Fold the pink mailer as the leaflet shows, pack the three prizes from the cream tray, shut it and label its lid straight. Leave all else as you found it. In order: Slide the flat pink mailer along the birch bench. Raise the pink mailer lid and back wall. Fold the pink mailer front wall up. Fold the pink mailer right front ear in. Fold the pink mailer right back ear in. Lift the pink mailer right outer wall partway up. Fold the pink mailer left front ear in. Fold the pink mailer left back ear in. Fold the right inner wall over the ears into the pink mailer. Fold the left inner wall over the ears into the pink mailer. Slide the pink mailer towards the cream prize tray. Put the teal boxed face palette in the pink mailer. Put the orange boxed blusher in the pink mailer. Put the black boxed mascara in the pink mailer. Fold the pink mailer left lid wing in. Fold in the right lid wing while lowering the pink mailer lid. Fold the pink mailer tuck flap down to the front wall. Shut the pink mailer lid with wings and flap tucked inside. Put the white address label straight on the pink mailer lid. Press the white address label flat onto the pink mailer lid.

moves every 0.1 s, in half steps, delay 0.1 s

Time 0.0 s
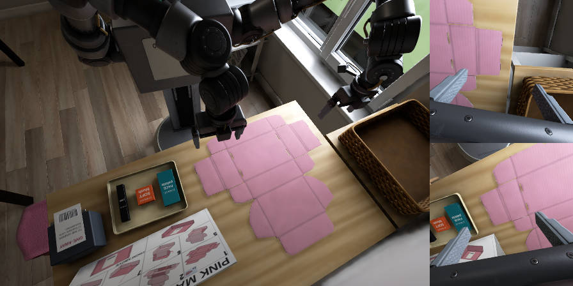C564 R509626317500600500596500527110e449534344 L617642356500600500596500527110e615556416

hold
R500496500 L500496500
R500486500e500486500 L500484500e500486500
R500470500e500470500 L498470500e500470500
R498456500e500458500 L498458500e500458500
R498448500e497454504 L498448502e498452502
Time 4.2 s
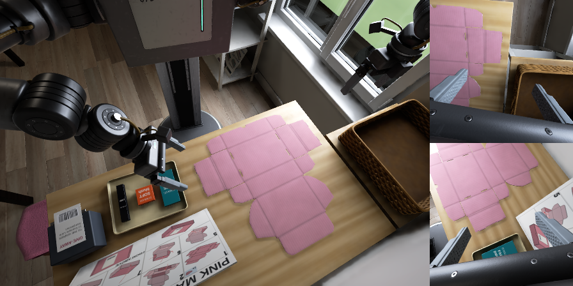C564 R484625294562578490506483402110e380561301 L616609356500600500596500527110e615523416

R402542466516566488500e412566538
R407536472511556492500e424554540
R420528480509546493500e442540538
R435522487507536495500e455528532
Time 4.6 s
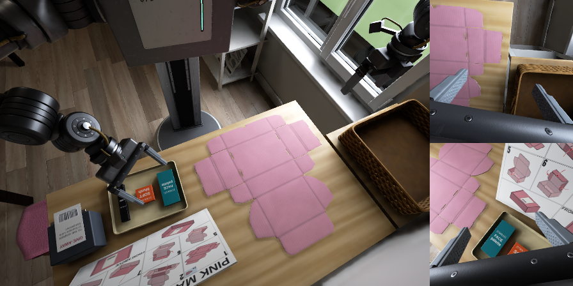C564 R464633287559575470459496409110e361575308 L616608356500600500596500527110e615523416

R455514491503524496500e468516524
R475508494500514498500e484508514
R492502499500506500500e499506504
Re500500498
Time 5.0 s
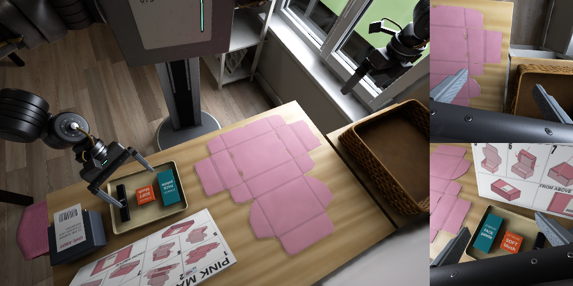C564 R453637285555574461441500419110e353580313 L616609356500600500596500527110e615523416

R502502500
hold
hold
hold
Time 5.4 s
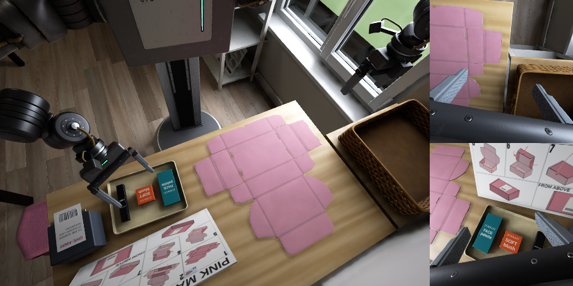C564 R453637284554574460441500419110e354580313 L616609356500600500596500527110e615523416

L504500503498502500500
L509500507498506500500
L514502512496510499500
L520504517494514499500e504504527
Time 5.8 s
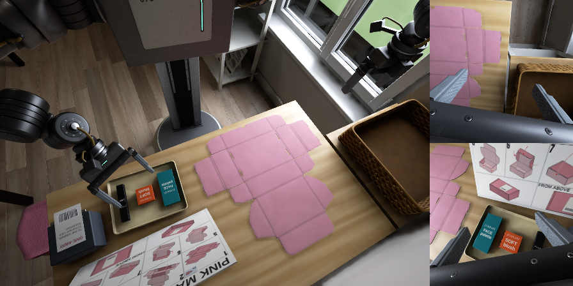C564 R453637284554574460441500419110e354580313 L618609356500600499597500524110e615524417

L523504520492520499500e505504535
L527506524492524497500e508510542
L529510526490528497500e511518548
L528516528490532497500e511522552
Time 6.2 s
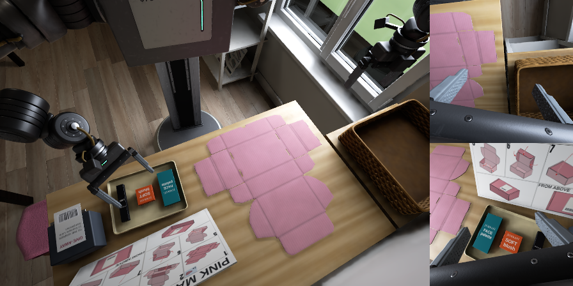C564 R453637284554574460441500419110e354580313 L623610361501600493600500509110e616525425

L528520528488536496500e512528556
L526526528486540496500e512534558
L519532525486544496500e514542559
L513540522485548494500e514550555
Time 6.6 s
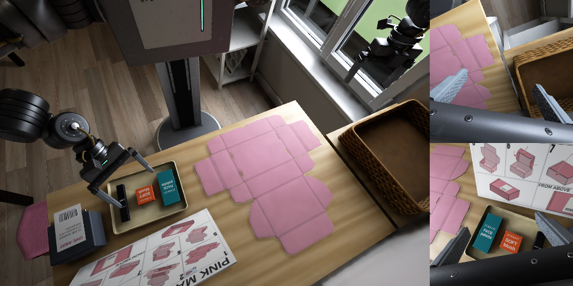C564 R453637285554574460441500419110e354580313 L628615367500599484598497482110e619531436

L508546515483554491500
L499550506483558491500
L488554496481562489500e515570537
L480556487480566487500e516578531
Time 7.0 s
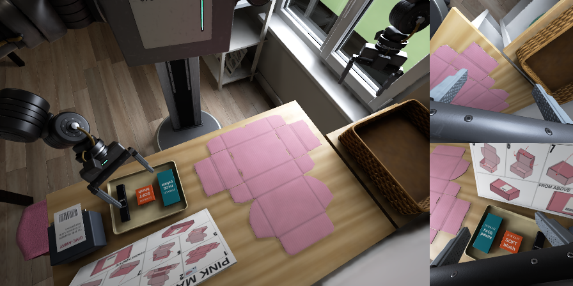C564 R453637285554574460441500419110e354580313 L629624369496596472583488446110e622543447

L469556473478570485500e516578518
L461554464478572483500e515574506
L450550452475576478500e513576492
L443544443473578476500e514572486
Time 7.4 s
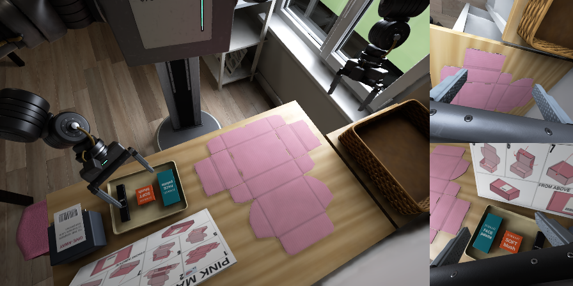C564 R453637285554574460441500419110e354580313 L622636363490591461544469416110e625559451

L436536436474578472500e514566470
L429530431472578470500e512558459
L425522429470578467500e511554455
Re500500498 L425514431471576465500e509544449
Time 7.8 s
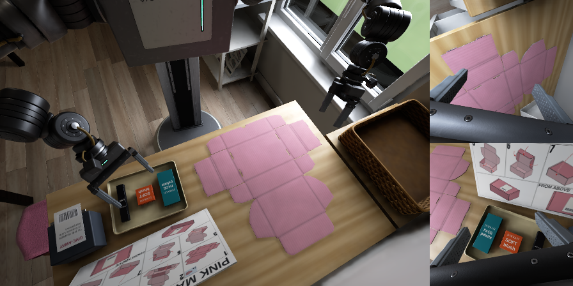C564 R453637285554574460441500419110e354580313 L609644349483585451486448416110e628573445

L425504433471574463500e509534441
L423496430469576459500e507524434
L426494437472572458500e505516434
L433490446471566460500e502506442
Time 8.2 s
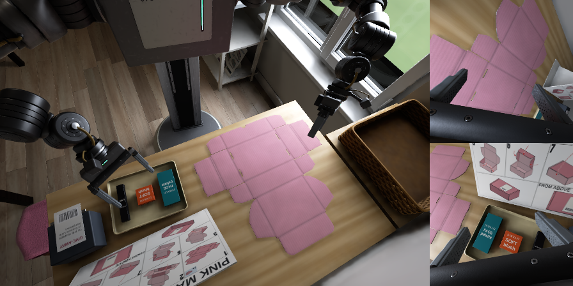C564 R453637285554574460441500419110e354580313 L593645335477580444433445449110e630581433

L438486453473562460500e500496441
L445484458475556462500e500490445
L451484463477552462500e498488447
L458486468481548465500e497484451
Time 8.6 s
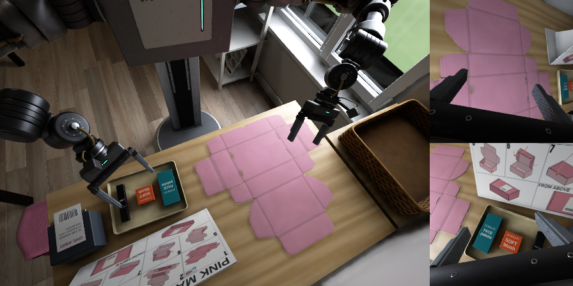C564 R453637285554574460441500419110e354580313 L581642325474576441407464494110e630581420

L466484473483542467500e498482459
L471486480484536471500e499480467
L476488484486530474500e494482471
L482490487489524478500e497484475
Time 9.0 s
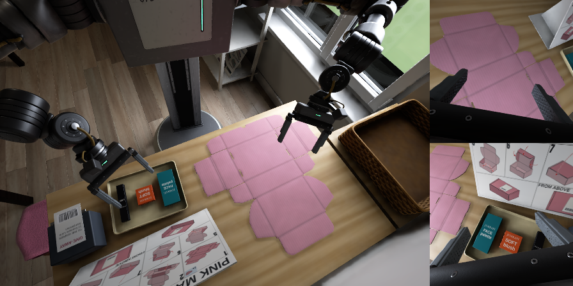C564 R453637284554574460441500419110e354580313 L574639320474575439404488526110e629577411

L487490490492518485500
L491494493495512489500
L494498497497506493500
hold
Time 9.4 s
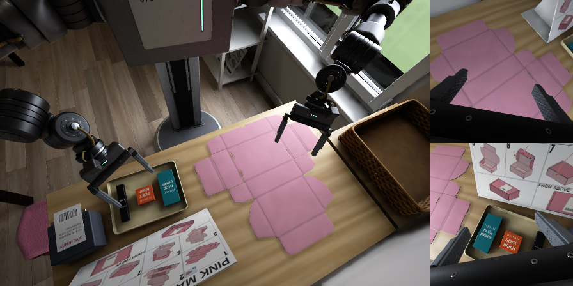C564 R453637284554574460441500419110e354580313 L571637318475575438407500537110e629575407

hold
hold
B500500494
B500500479
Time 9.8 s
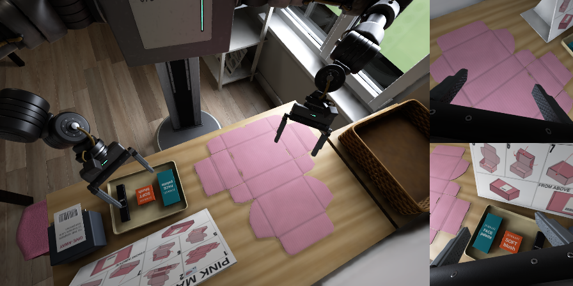C564 R453637285554574460441500419110e354580313 L571637318475574438407500537110e629575407

R498500500 B500500460
R494500499 L496498497500502500500 B500500448
L494498497 B500500448
B500500457
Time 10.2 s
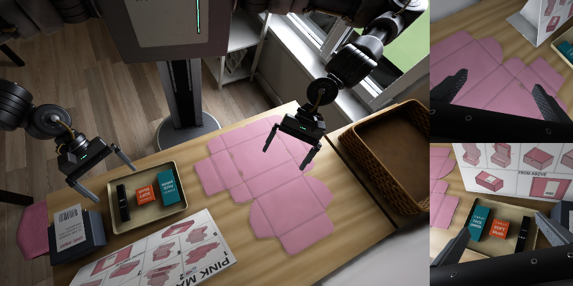C564 R436637287549574454431500427110e343580326 L557637306467574442413500549110e626575391

B500500474
B497500491
R506498501 L508500503 B486500501
B470500502
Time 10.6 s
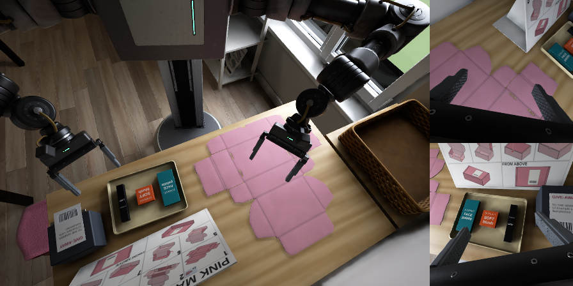C564 R427637290546574451427500432110e334580338 L549638301463574444416500555110e622575377

L499494508 B456500501
B449500500
B448500501
B455500501
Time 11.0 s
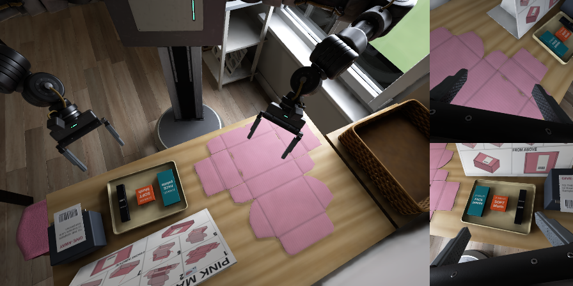C564 R425637311546574451427500432110e334580354 L547637321463574444416500555110e621575395

B466500500
B482500500
B495500505
B501500518
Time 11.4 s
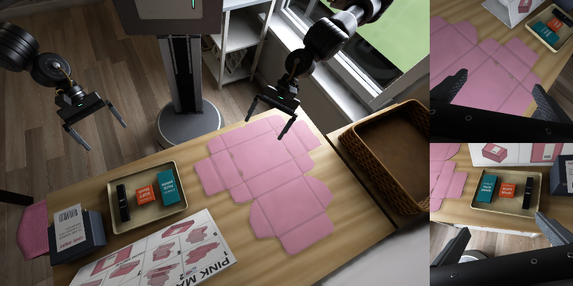C564 R425637323546574451427500432110e332580369 L547637334464574443416500555110e620575410

R503504494 L503504496 B501500535
R506500499 L506500503500498500500 B500500551
B500500561
L503498505 B500500566
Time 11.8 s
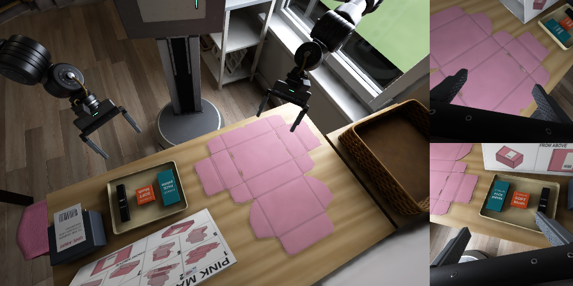C564 R441637318551574457436500424110e341580356 L561637343471574440410500544110e624575425

R500500500 B500500564
B500500558
B500500548
B500500532
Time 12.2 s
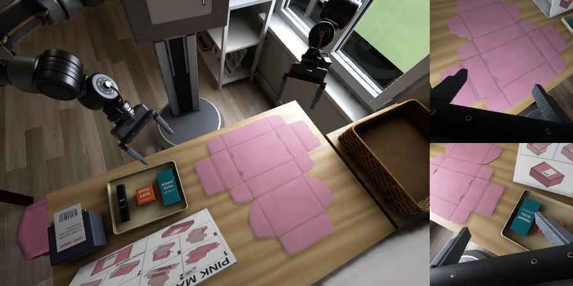C564 R468637316558574467451500413110e363580334 L581637363483574435403500526110e627575456

L496498499 B500500515
R494500499
L495500495
hold
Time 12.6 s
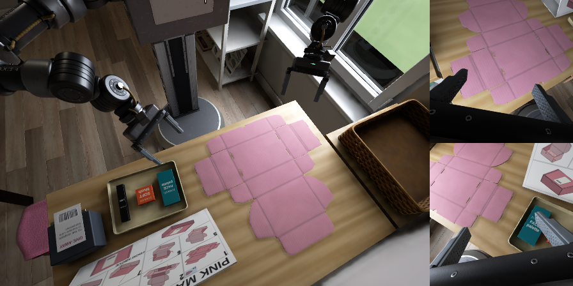C564 R473637316560574470455500411110e371580328 L584637368486574435402500522110e626575466

hold
hold
R526514486500500500480 L515514480500500500480
R549528469500500502460 L528526460502500500460
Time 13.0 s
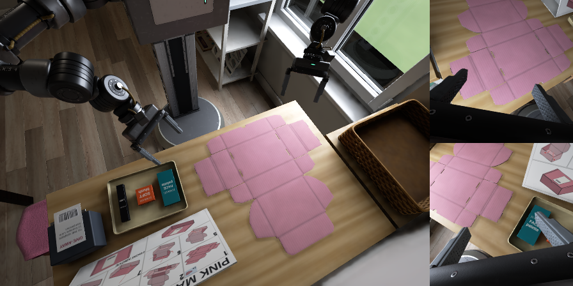C564 R474637316560574469455500411110e370580328 L584637368486574435402500522110e626575465

R562536460502500502500 L536536449
R564536461502500502460 L536536449502500500460
R562534464500500500460 L535534453500500498473
R559532466500500500460 L535530455500500498468
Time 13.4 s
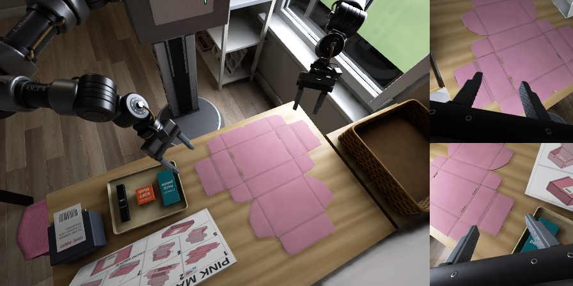C564 R486645308559575470455500411072e382585324 L591645357485575436402500522056e626578459

R560534464500500500465 L533532454
R562534462500500502460 L535534451502500500475
R560536462 L535534453
R562534464500500500479e566514493 L535534455500500500483e492510458
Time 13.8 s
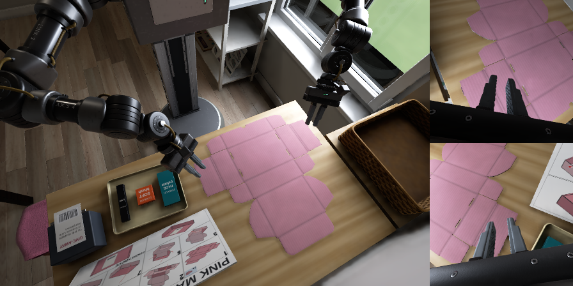C564 R499652300558576471455500411014e395590321 L599652347485576437403500522011e625581451

R562538464 L533536452
R564542461500502500500 L538542449500500498500
R569554457 L541554441
R567556459500500502500 L543558442
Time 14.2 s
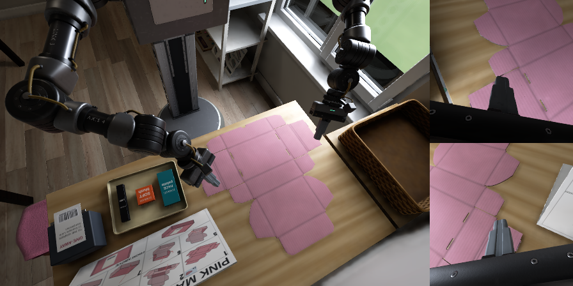C564 R513660292558576471455500411000e410594320 L606660337485576437403500523000e622585441

R544536474 L528540462502498500500
hold
L498496502
hold
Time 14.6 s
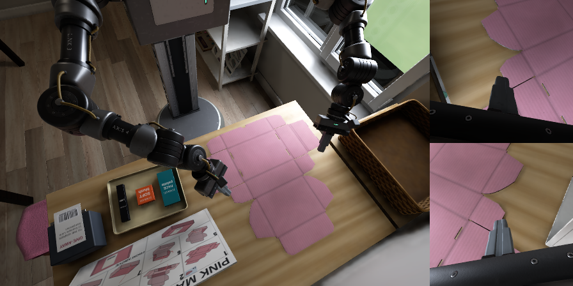C564 R520667288557577471455500411000e421598321 L611667330485577438402499522000e618589431

R498500500
R500514498 L502514498
R500532498 L500530500
R498542498 L496540501498500498500
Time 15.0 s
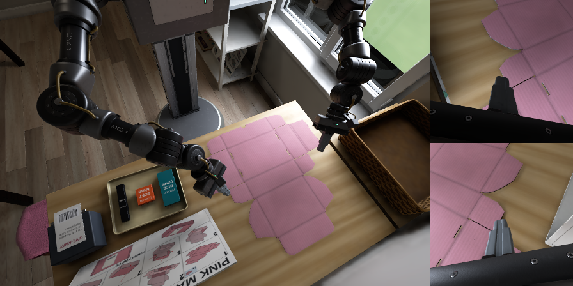C564 R520668288557577471455500411000e421598321 L611669330486577438402500522000e618590432

R498542500 L496540499
R498534500500500498500 L498536500
R500526500 L500526500
R498516500 L500516502
